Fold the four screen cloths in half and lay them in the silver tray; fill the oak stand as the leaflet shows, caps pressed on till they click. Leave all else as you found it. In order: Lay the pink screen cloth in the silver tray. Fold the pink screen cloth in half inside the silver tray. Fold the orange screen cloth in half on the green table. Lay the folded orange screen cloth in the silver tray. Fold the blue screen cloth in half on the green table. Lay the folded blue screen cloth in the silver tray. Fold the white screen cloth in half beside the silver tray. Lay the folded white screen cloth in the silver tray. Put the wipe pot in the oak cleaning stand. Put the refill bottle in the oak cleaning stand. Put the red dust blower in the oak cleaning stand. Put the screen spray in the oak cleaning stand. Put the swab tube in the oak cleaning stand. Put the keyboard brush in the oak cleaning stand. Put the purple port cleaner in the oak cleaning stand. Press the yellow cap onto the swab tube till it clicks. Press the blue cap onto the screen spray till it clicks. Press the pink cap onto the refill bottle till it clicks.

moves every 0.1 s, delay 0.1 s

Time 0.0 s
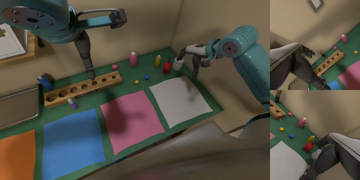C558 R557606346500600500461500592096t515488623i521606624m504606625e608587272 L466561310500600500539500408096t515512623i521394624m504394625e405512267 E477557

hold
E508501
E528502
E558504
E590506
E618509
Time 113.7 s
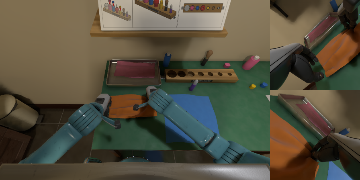C558 R517648324500600499502501600000t516557620i522563625m505543621e573608253 L468635307499600505499505400035t514478624i521428625m504428625e412608236 E500557

hold
Rt505518489
Rm501498499
hold
hold
hold
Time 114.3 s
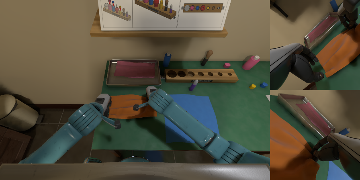C558 R518648324500600499502501600000t515561618i522561624m505542620e573608253 L468635307499600505499505400035t514478624i521428625m504428625e412608236 E500557

hold
hold
hold
hold
R499498499
R499494499
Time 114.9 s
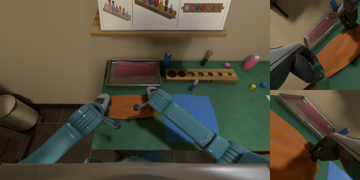C558 R518648324500600499502501600000t515561618i522561624m505542620e573608253 L468635307499600505499505400035t514478624i521428625m504428625e412608236 E500557

R499489499
R500487499501500500500
R500487499
R501487499501500500500t504516490i498482493
R501487496502500500500t503504497i498488496m500506502
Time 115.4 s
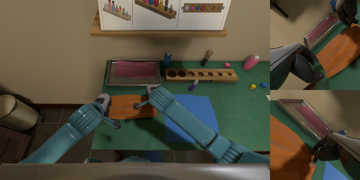C558 R517642323500600500502500600000t515561618i522561624m505542620e573608253 L468635307499600505499505400035t514478624i521428625m504428625e412608236 E500557

R503489493502500500500t501480505i499501500m499519505
R504491490502500500500t500465506i500510502m499525505
R505492488t499462505i500510502m499523505
R505494486501500500500i500508501m499517502
R506495485i499503500e510500492
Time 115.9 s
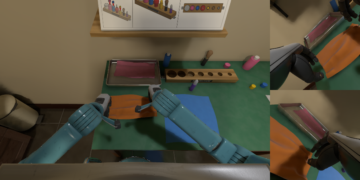C558 R519637319500600503502497600026t515528624i522571626m504566625e575608250 L468635307499600505499505400035t514478624i521428625m504428625e412608236 E500557

R506495485501500500500e510499492
R506496484m500501500e509500490
R506496485t500500501i499499499m501500500e508500489
R505497485501500500500e507500490
R505497487e507499491
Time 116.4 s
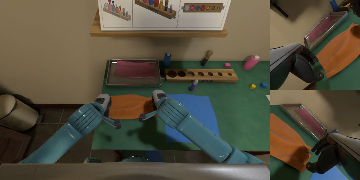C558 R522634311500600505502495600036t515521624i521572626m504572625e580608245 L468635307499600505499505400035t514478624i521428625m504428625e412608236 E500557

R504498489
R503498493
R502499495
R501500497
hold
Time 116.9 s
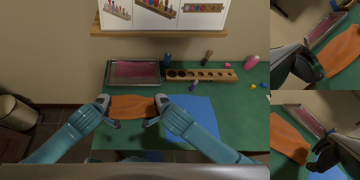C558 R524633306500600505502495600036t515521624i521571625m504572625e583608241 L468635307499600505499505400035t514478624i521428625m504428625e412608236 E500557

hold
hold
R499503501 L502502499499500500500
R497506501498500500500 L503505498498500500500
R496508501497500500500 L505507497498500500500
R495509501497500500500 L506508496497500500500
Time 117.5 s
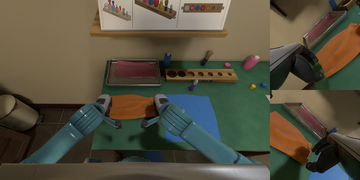C558 R523635306500600503502497600036t515521624i521571625m504572625e583608241 L469636306499600503499503400035t514478624i521428625m504428625e413608236 E500557

R495511501497500500500 L506509496497500500500
R495512501497500500500 L506510497497500500500
R497511501 L505510497
R498511500499500500500 L503510498499500500500
R499511500 L501510499499500500500
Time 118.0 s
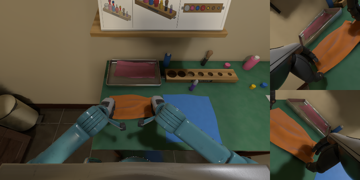C558 R521641306500600499502501600036t515521624i521571625m504572625e580609242 L472641304499600499499499400035t514478624i521428625m504428625e416609235 E500557

R499511500 L500510500
R500510500 L500510500
R500509500 L500510500
R501508500 L500508500
R500506500t500503500i500498500m500498500 L500506500t501496500i500502500m500502500
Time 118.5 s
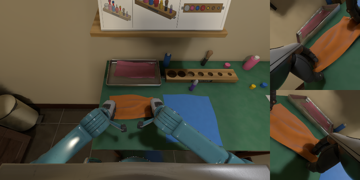C558 R521646306500600499502501600036t515521624i521571625m504572625e580609240 L472646304499600498499498400035t514478624i521428625m504428625e416609234 E500557

R500503501t500505500i500496500m500496500 L500503501t501494500i500504500m500505500
R500501502t500505500i500496500m500496500 L500501502i500504500
R500500503t500505500i500496500m500496500 L500500503t500495500i500504500m500505500
R500500504t500504500i500496500m500496500 L500500503t500496500i500504500m500505500
R500499504t500504500i500496500m500496500 L500500504t500496500i500504500m500505500
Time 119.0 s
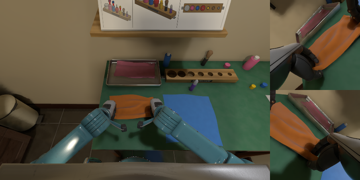C558 R521647307500600499502501600024t515528624i521566625m504567625e580609240 L472647305499600498499498400022t515471624i521433625m504434625e416609234 E500557

R500499504t500504500i500496500m500496500 L500500504t500496500i500504500m500505500
R500500504t500504500i500496500m500496500 L500500504t500496500i500504500m500505500
R500500504t500504500i500496500m500496500 L500500505t500495500i500504500m500505500
R500500504t500505500i501495500m500496500 L500500505t500495500i500505500m500505500
R500500504t500505500i501495500m500496500 L500500503t500494500i500505500m500505500
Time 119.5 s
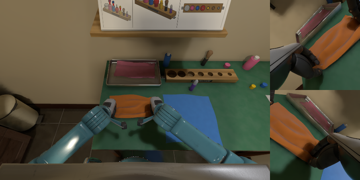C558 R521647309500600499502501600012t515533624i521560625m504561625e579609242 L472647307499600498499498400011t515466625i521440625m504442625e416609236 E500557

Rt500505500i500495500m500496500 L500500502t500494500i500505500m500505500
R500500501t500505500i500495500m500495500 Lt500493499i500505500m500506500
Rt500505500i500495500m500495500 L500500501t500492499i500505500m500506499
Rt500506500i500494500m500495500 Lt500491499i500506500m500507499
Rt500508499i500494499m500495500 Lt500496499i500507499
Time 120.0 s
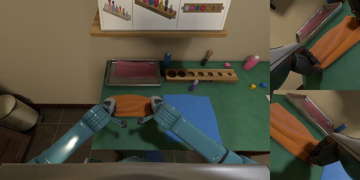C558 R521647310500600499502501600001t515538625i522553626m504555626e579609242 L472647308499600498499498400001t515462626i521446626m504448626e417609237 E500557

Rt500507499i500494498m500494499 Lt500495498m501503498
Rt500504498m500493499 Lt501480493i499512495m501507496
Rt501512496i499493498m500496498 Lt503466486i498518491m501511494
Rt502526490i497485494m500493496 Lt504457479i497524487m501514492
R500501500t504538482i496477489m501490493
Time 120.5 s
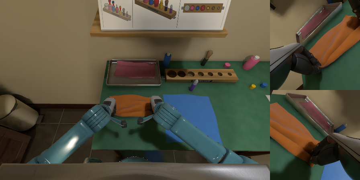C558 R521647310500600499502501600000t515538626i522551626m504550626e579609243 L472647308499600498499498400000t514460625i521449626m503452625e417609237 E500557

Rt505541479i498475487m501489493
Rt506541479i499475487
hold
hold
hold
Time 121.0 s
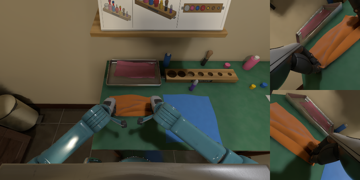C558 R521647310500600499502501600000t515540626i521550626m504549624e579609243 L472647308499600498499498400000t515460625i521449626m505451626e417609237 E500557

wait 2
R500497500 L500497501
R500492500501500500500e502499504 L500493501501500500500
R500488501502500500500 L500488502502500500500
R500486501502500500500 L500485502502500500500t505461479e497498505
R500484501502500500500 L500483503503500500500
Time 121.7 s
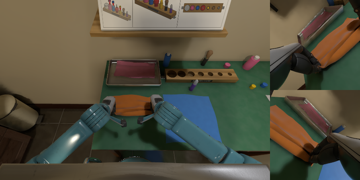C558 R521643310500600500502500600000t515540626i521550626m504548624e580608243 L472643308499600500499500400000t515459625i521449626m505451626e417609237 E500557

R500482502503500500500 L500483503503500500500
R500482502503500500500 L500483503503500500500
R500483501503500500500 L500483504503500500500
R500484502503500500500 L500484504503500500500
R500484503504500500500 L500484504503500500500
